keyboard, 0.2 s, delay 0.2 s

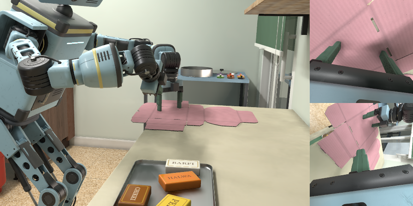R 19 207 1181, 25 57 78, 21 -82 53, 0. L 71 333 1475, 1 100 0, 82 0 57, 100. Base. Camera 1168, 0 21 98, 100 -2 0

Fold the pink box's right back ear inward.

L> a14 w3 e3
